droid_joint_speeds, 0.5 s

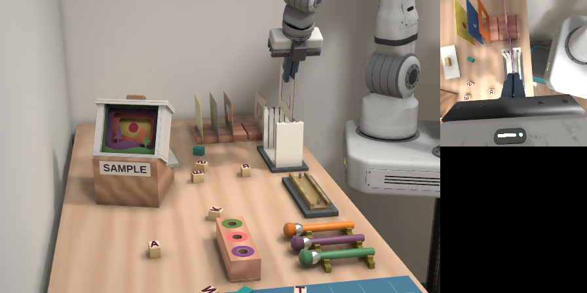R joints -52 -1 123 -22 74 134, 315 197 1016, 14 -42 -90, -95 -31 -1, 1. Torso joints 414. Camera 249 1658 1364, 15 -93 -34, -99 -15 -1

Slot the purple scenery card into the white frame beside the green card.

[0.11, -0.03, 0.11, 0.08, -0.21, -0.10, 0.96, 0.000]
